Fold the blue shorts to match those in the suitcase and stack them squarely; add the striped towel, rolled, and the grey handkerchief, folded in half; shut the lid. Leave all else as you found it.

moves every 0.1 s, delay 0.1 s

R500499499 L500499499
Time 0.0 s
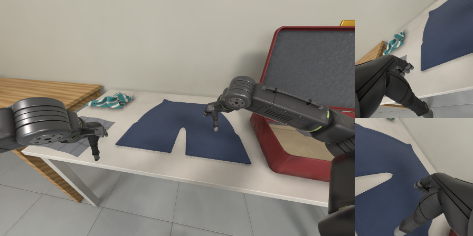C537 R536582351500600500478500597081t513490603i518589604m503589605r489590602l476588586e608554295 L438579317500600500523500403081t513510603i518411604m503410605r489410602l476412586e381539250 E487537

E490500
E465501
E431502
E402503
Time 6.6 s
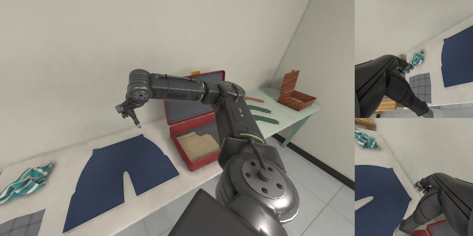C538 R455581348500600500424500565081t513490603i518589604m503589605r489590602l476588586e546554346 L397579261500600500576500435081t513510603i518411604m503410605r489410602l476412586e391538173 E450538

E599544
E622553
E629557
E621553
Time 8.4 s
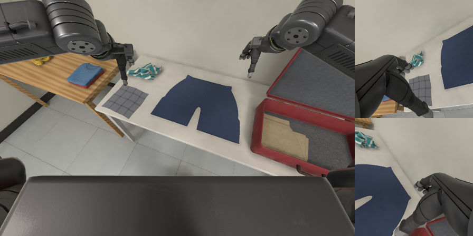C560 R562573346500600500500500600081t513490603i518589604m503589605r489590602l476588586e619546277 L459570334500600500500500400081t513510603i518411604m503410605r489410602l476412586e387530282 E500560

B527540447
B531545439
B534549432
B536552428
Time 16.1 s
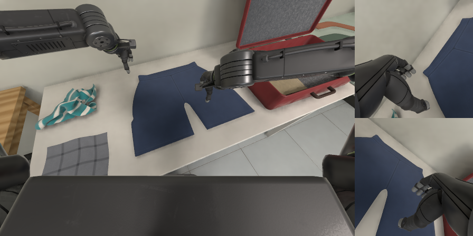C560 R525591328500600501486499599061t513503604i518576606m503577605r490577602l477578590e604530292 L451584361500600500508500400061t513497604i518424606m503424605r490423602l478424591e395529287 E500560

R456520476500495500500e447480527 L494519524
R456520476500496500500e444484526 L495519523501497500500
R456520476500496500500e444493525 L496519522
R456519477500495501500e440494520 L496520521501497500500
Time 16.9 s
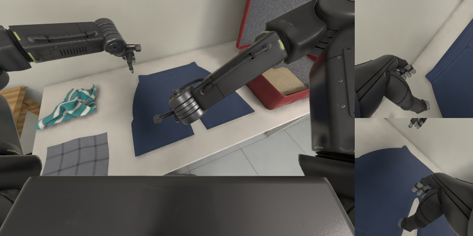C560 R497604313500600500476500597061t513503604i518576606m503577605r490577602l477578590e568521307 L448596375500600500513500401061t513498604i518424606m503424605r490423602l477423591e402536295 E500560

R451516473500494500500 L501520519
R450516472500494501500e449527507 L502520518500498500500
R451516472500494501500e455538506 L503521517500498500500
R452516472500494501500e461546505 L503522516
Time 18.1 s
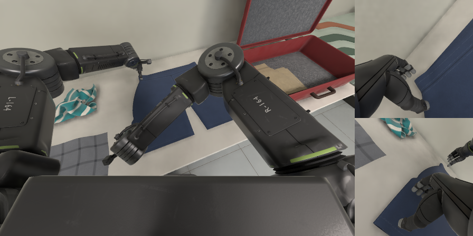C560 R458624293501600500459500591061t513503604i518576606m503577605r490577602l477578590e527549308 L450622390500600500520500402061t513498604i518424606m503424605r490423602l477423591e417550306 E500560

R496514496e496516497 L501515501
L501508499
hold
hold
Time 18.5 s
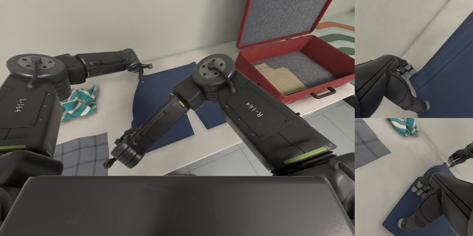C560 R456628291500600500459500591061t513503604i518576606m503577605r490577602l477578590e525555307 L450627391500600500520500402061t513498604i518424606m503424605r490423602l477423591e419554306 E500560

R501500500
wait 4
R502499498 L501498498
hold
hold
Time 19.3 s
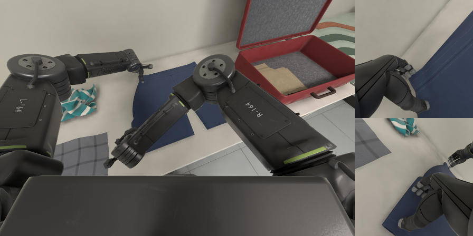C560 R456629292500600500459500591061t513503604i518576606m503577605r490577602l477578590e525556307 L450627391500600500520500402061t513498604i518424606m503424605r490423602l477423591e419555306 E500560

hold
hold
R501503500 L500504499500499500500
R500507501 L499509499
R500510501e502513499 L498513499
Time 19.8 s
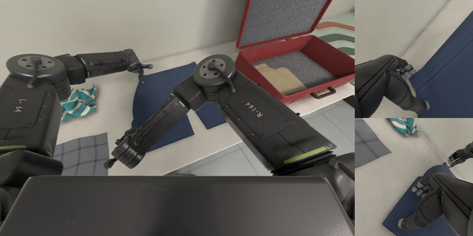C560 R456629291500600500459500591061t513503604i518576606m503577605r490577602l477578590e525556307 L450627391500600500520500402061t513498604i518424606m503424605r490423602l477423591e419555306 E500560

R500511501e503515499 L497513499
R501508500501499500500e504512500 L498509499
L499505498500500500500
hold
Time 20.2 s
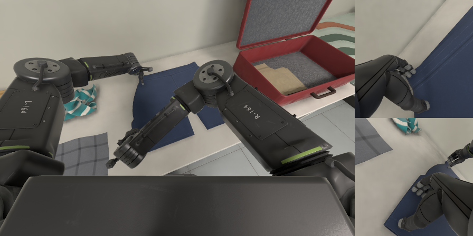C560 R456632292500600500458500591061t513503604i518576606m503577605r490577602l477578590e526560307 L449632391500600500521500402061t513498604i518424606m503424605r490423602l477423591e420557306 E500560

hold
L501499499
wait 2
R500501499 L501500499
R500502499 L501501499
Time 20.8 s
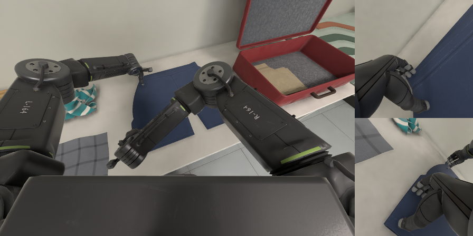C560 R456632292500600501458500591061t513503604i518576606m503577605r490577602l477578590e526560307 L448632391500600500521500402061t513498604i518424606m503424605r490423602l477423591e420557306 E500560

R501503499 L501502499
R501503499 L501503499
R501503500 L501503498
R501503500 L501503498
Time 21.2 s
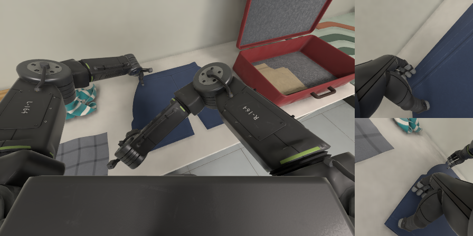C560 R456633292500600501458500591061t513503604i518576606m503577605r490577602l477578590e526561307 L448633391500600500521500402061t513498604i518424606m503424605r490423602l477423591e420558306 E500560

R501503499 L501503499
R501503499 L501503499
hold
hold
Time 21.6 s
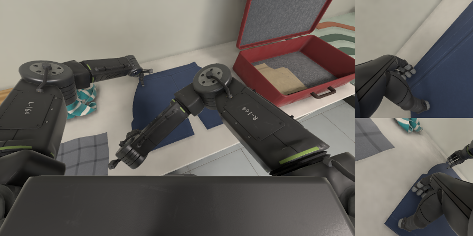C560 R456634292500600501458499591061t513503604i518576606m503577605r490577602l477578590e526561307 L448634391500600500520500402061t513498604i518424606m503424605r490423602l477423591e420559306 E500560

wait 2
R501502499 L501501499
L501502499
Rt500499501 Li500499499
Lm500499500
L500502498499500500500
hold
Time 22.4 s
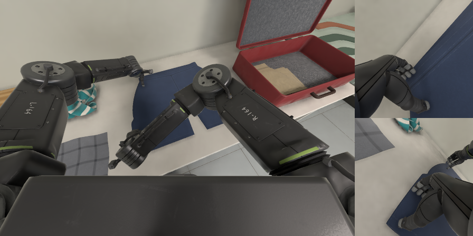C560 R456635292500600501458499591061t512503605i518576606m503577605r490577602l477578590e526562307 L448634391500600501521501402061t513498604i517424605m503424605r490423602l477423591e421559307 E500560

Rt500504500i500498500m500498500r500496500l500496502 L500502498
Rt501515499i500492500m500495500r500495500l500495502 Li501500501
Rt502526498i500487500m500492500 Lm501500501
Rt502524497i500488499m500491499r500496500l500496500
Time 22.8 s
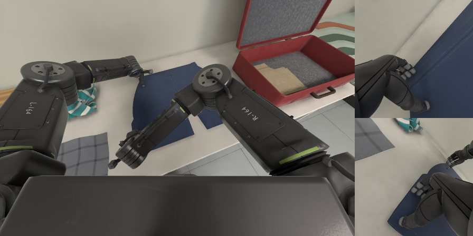C560 R456635292500600500458500591052t512509605i518571606m503575605r490573602l477574592e526562307 L448634391500600500520500402062t513498604i518423605m503423605r490423602l477423591e421559307 E500560

Rt501514497i500491499m500490499r500492500l500492500
Ri500492499m500489500r500487500l500488499 L501503499m500500501
Rt500498500i500495499r500488500l500490500
R501502499t500496501i500498500l500493500
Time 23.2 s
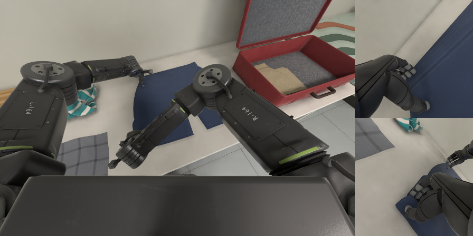C560 R456635293500600501458499591023t513527602i518559605m503565605r490562602l477563592e526562307 L448634391500600501521501402061t513498604i518424606m503424605r490423602l477423591e421559307 E500560

Rt500495501r500496500l500496500 Lt500498500i500499500m500500501l500501500
R500502500t501508498i500494499m500493499r500497500l500497500 L501502498t500493500i500504500m500505500r500505500l500505501
R500502501t502522492i500486497m500489498 L501502497l500505501
R499502502t504532484i499481493m501485496r500498500l500498500 L501502495t500494500i500504500m500505500r500505500l499502500
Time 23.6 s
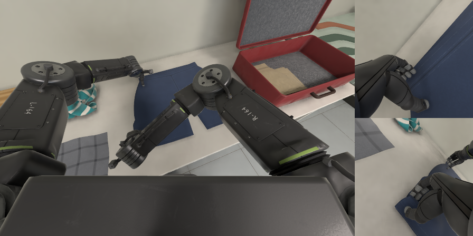C560 R456635293500600501458499591018t513528602i518555604m503561604r490556602l477557592e526562307 L449634391500600501521501402056t513494604i518425605m503425605r490426602l478428593e421559307 E500560

R499501502t503525487i499484494m501487497r500497500l500497500 L501502494t500495500i500504500m500505500r500505500l499499499
R499501502t503521489i499484494m501490498r500496500l500495500 L501502493t500495500i500505500m500505500r500505500l499498498
R499501503t504521488i500483494m500492498r500495500 L501502494t500496500m500505500r500505500
R499502504t504522487i501481493m500491498r500495500l500496500 L501503494t500496500i500505500m500505500r500505500
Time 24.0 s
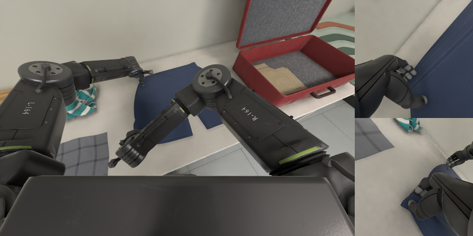C560 R455635293500600501458499591000t513539599i516552604m504551603r490552602l477553592e526562307 L449634390500600500521500402046t513488604i518429605m503430605r490432602l477431593e420559307 E500560

R499503504t504523486i501480492m500490497r500496500l500496500 L501503494t500496500i500505500m500505500r500505500l500503500
R499503503t503524485r500497500 L502502494i500505500r500505500l500506500
R499502503t504524485i495481492m500490496r500497500l500497500 L501502494t500497500i500505500m500504500r500505500
R499502504i499479491 L501503494t500497500i500505500m500504500r500505500l500504500
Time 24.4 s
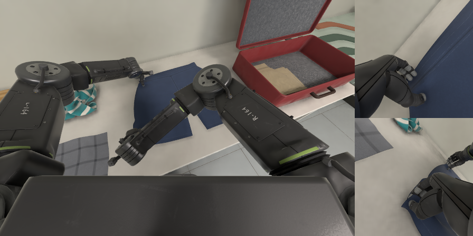C560 R455635295500600501458499591000t512539599i517550604m503549604r490547603l477549592e526562307 L449634389500600500521500402038t513484604i517432605m503434605r490438602l477434592e419559306 E500560

R499503504t505525485m501489496r500498500l500498500 L501503494t500497500i500505500m500504500r500505500l500505500
R499503504t505526484i496480491r500498500l500498500 L501503494t500497500i500505500m500504500r500505500l500505500
R499502504 L501502494t500497500i500505500m500504500r500505500l500505500
R499503504t506526483i497479490m502488495r500498499 L501503494i500505500m500504501r500505500l500505500
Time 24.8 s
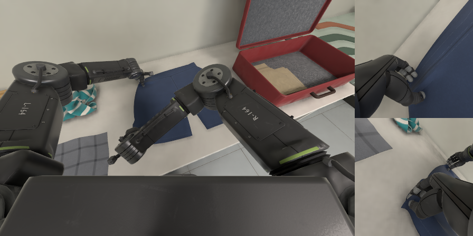C560 R454635296500600501458499591000t512539600i518549605m502549605r489545603l477546592e526562307 L449634387500600501521501402031t513480604i517435605m503438605r490445602l477440592e418558306 E500560

R499503504i498478490l500499500 L501503494t499497501i500505500m500504501r500505500l500505500
R499502504t506527483 L501503494t499497500i500505500m500505500r500505500l500505500
R499502504r500499500 L501503494t500496500i500506500m500505500r500505500l500505500
R498503504i497478489m500487494l500499500 L501502495t500496500i500506500m500505500r500505500l500505500
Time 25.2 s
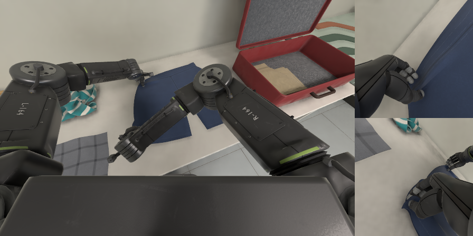C560 R454635297500600501458499591000t512539600i520548605m504549605r489544602l477545592e526562307 L449634386500600501520501402023t513477604i517439606m503442605r490451602l477447592e417558306 E500560

R499503504t506528482r500498500 L501502495t500496500i500506500m500505500r500505500l500505500
L500503496t500496500i500507500m500505500r500506500l500505500
R501502502 L500503497t500495500i500507500m500505500r500506500l500505500
R501502501 Li500508499m500505500r500505500l500505500
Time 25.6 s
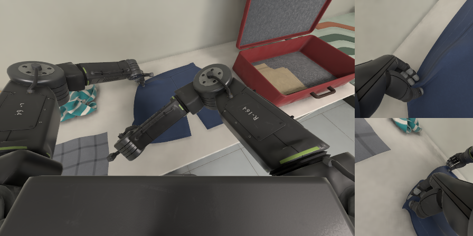C560 R453635298500600501458499591000t511539600i518549605m501548605r489543602l476544592e526562307 L450634385500600500520500402014t513472605i517445606m503447605r490457603l477453592e416558305 E500560

L500503498t499495500i500508499m500506500l500506500
Lt499494500i500508500m500506500
L500502498t499493500i500507500m500506500
Lt499493499i500503499m500507499
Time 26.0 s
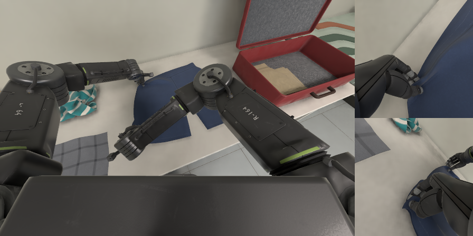C560 R453635298500600501458499591000t511539601i518549605m501549605r489543602l476544592e526562307 L450634385500600500521500402006t513470606i518451607m503452606r490461603l476459592e416558305 E500560

Lt499497499m500508499
Lt500492498i500507498m500503498
Lt501475490i499515495m501506496
Lt504462480i498522491m501510494
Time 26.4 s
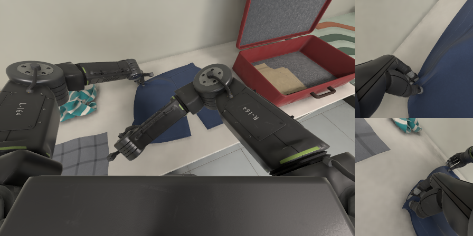C560 R453635298500600501458499591000t511539601i518549605m501549605r489543602l476544592e526562307 L450634385500600500520500402002t513469606i518453606m503455606r490461603l476460592e416558305 E500560

Lt506456471i498526487m501513493
hold
R501500501 L500501499i497526486
R502495501499501500500e505503501 L500497499499500501500
R503488501e509506502 L501492499499500502500
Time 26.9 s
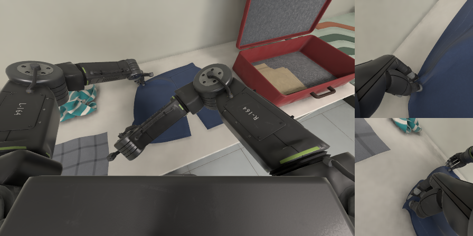C560 R453635298500600501458499591000t511540601i518549605m501549605r489543602l476544592e526562307 L450634385500600500521500402000t514466605i518453606m504455606r490461603l476460592e416558305 E500560

R504481501i499476488l500499500e512502504 L502487499499500503500
R505476500500500501500 L503483498500500504500
R505474500500499502500 L503482498500500505500
R506473501500498503500 L504483499501500506500
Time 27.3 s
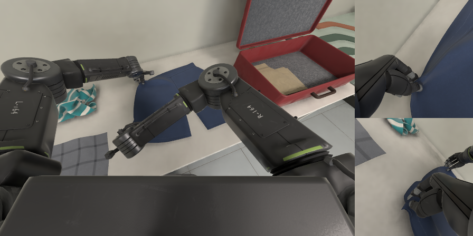C560 R454629298500600500458500591000t511540601i517549606m501549605r489542602l476543592e529562308 L450630384497600499521500402000t514466605i518453606m504455606r490461603l476460592e416555305 E500560

R507474502500497503500 L505484500501500507500
R507475502500497504500 L505486501501500507500
R507477501501497503500 L505487501501500506500
R506480501501498503500 L504490500500500505500
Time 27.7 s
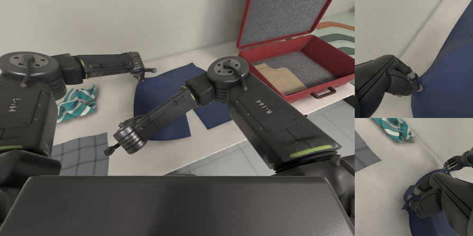C560 R456621299496600500456498590000t511540601i517549606m501549605r489543602l476543592e534558310 L451626384490599500521502402000t514466605i518453606m504455606r490461603l476460592e417553306 E500560

R505485500 L504493500500500504500
R504490500500499501500 L503495499
R503494500
hold
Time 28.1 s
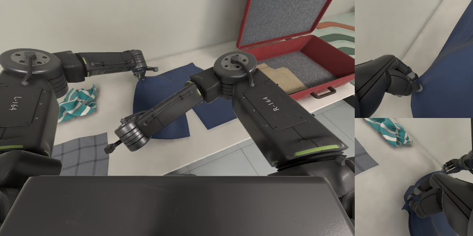C560 R457616300494600500454497589000t511540601i517549606m501549605r489543602l476543592e537556311 L452624385486599500521503402000t514466605i518453606m504455606r490461603l476460592e419551306 E500560

hold
hold
R503493500500500502500 L501496499501500501500
R506486500500499504500 L503493500501500503500
R510477502500498506500 L504489500501500505500
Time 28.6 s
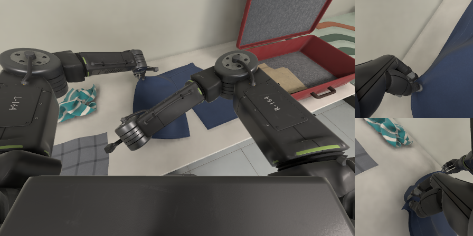C560 R458615300494600500454497589000t511540601i517549606m501549605r489543603l476543592e538555311 L452623385486599500521503402000t514466605i518453606m504455606r490461603l476460592e419551306 E500560

R514470503500498507500e527486505 L506486500500500506500
R516466504500498508500e529474505 L507484501500500507500
R518465504500498508500e530465503 L508483501501500507500
R519466505500498508500e532460501 L508484501501500507500
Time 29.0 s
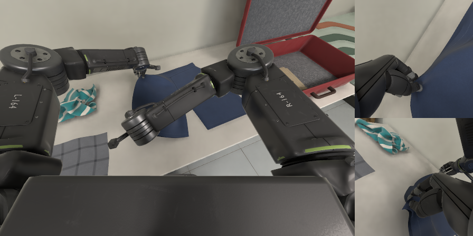C560 R461607301486599500453494588000t511540601i517550606m501549605r489543603l476543592e545551313 L453620385480598501520505402000t514466605i518453606m504455606r490461603l476460592e421549307 E500560

R520467505499498508500e533460498 L508485501501500507500
R521467506499498508500i499476488e539467497 L508486501500500508500
R522467506498498508500e541477495 L508486502500500508500
R523468507498498508500m503486494e543484493 L510486502501500508500
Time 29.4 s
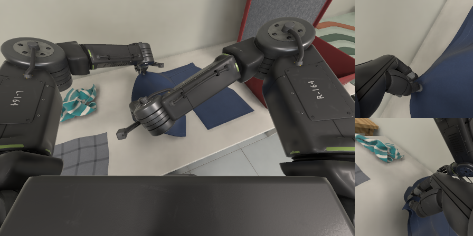C560 R467596303477597499451490587000t511540601i517550606m501549605r489543603l476543592e556538313 L455615386472596501520507402000t514466605i518453606m504455606r490461603l476460592e424547309 E500560

R525469508498499508500 L510487502501499508500
R526471509498499508500 L510488502501499508500
R527472509498499508500t507528481r500498499e550501488 L510488502501499508500
R528474510498499508500 L510489502501499508500
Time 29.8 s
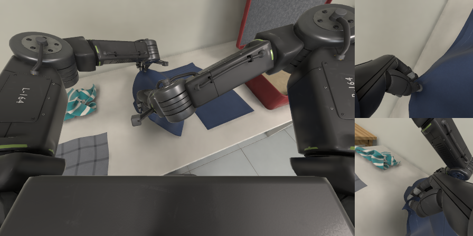C560 R474586306469595496451487586000t511540601i518549606m503549606r489543603l476543592e570534310 L458611387464593501520509402000t514466605i518453606m504455606r490461603l476460592e429545310 E500560

R529476510498499508500i498476488 L510489502501500508500
R531479511498499508500 L510490502501499508500
R532480511498499508500 L510491502501499507500
R530482510498499508500 L509492502501499506500
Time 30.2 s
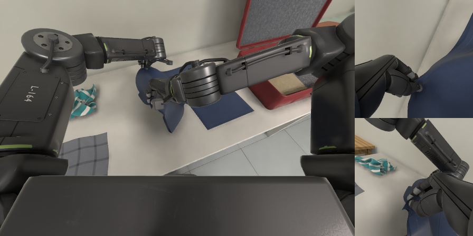C560 R482578309460592494451485586000t511540601i519549606m503549606r489543602l476543592e585535305 L460608388456590502520512403000t514466605i518453606m504455606r490461603l476460592e435544311 E500560

R528485509498498507500 L508494501501500506500
R522488507498499506500 L507495501501500505500
R517492506499499504500 L505496501
R510495503 L503497500500500502500
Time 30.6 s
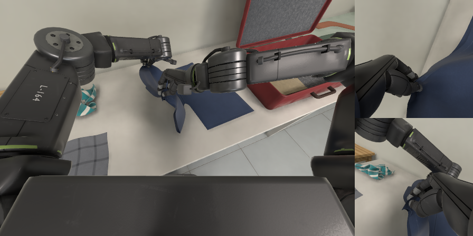C560 R491573312453588491451483586000t511540601i519549606m503549606r489543602l476543592e599536298 L463606389450587502520514403000t514466605i518453607m504455606r490461603l476460592e440544312 E500560

R505497501500500501500e507498494 Le507499502
Re504496497
hold
hold
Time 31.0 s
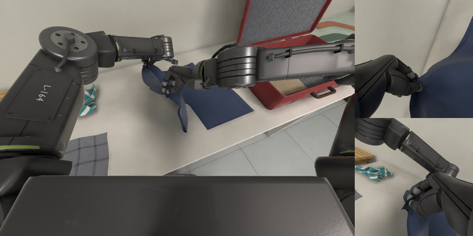C560 R494572314451587490451482586000t511540601i519549606m503549606r489543602l476543592e602536295 L464605389448586502519514403000t514466605i518453607m504455606r490461603l476460592e442544312 E500560

R499499499500500500500
hold
hold
L498500499
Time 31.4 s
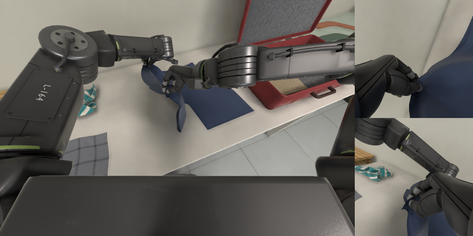C560 R494572314451587490451482586000t511540601i519549606m503549606r489543602l476543592e602535295 L464605389448586502519514403000t514466605i518453607m504455606r490461603l476460592e442544312 E500560

R498500498
hold
hold
R499499499
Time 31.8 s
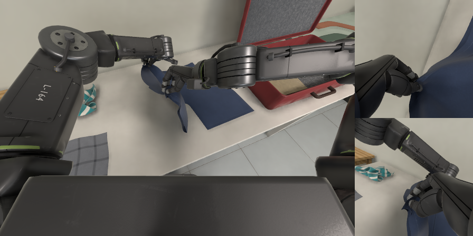C560 R494572314451587490451482586000t511540601i519549606m503549606r489543602l476543592e602535295 L463605389448586502519514403000t514466605i518453607m504455606r490461603l476460592e442544312 E500560

hold
hold
hold
hold
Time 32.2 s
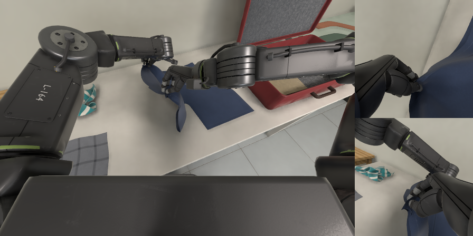C560 R493572314451587490451482586000t511540601i519549606m503549606r489543602l476543592e602535295 L463605389448586502519514403000t514466605i518453607m504455606r490461603l476460592e442544312 E500560

hold
hold
hold
hold
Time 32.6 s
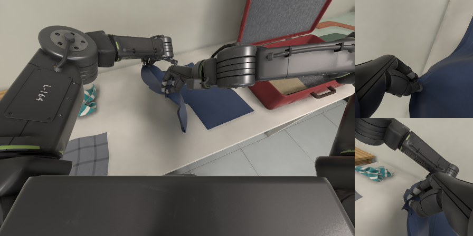C560 R493572314451587490451482586000t511540601i519549606m503549606r489543602l476543592e602535295 L463605389448586502519514403000t514466605i518453607m504455606r490461603l476460592e442544312 E500560

hold
hold
hold
B502494500
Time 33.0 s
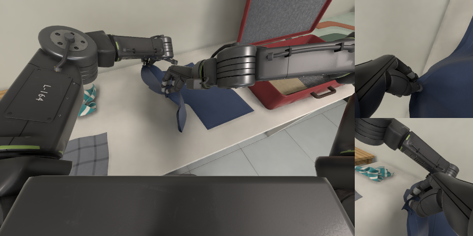C560 R493572314451587490451482586000t511540601i519549606m503549606r489543602l476543592e602535295 L463605389448586502519514403000t514466605i518453607m504455606r490461603l476460592e442544312 E500560

B506484500
B511472500
B516462500
B519453501
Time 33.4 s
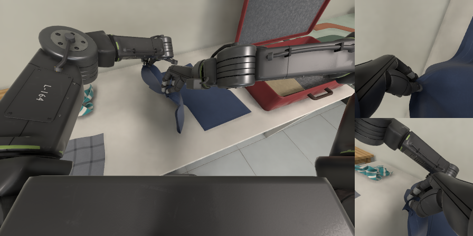C560 R494572314452587490451482586000t511540601i519549606m503549606r489543602l476543592e604535296 L464605390449586502519514403000t514466605i518453607m504455606r490461603l476460592e444544313 E500560

B521447501
B523443500
B523443500
B522445501
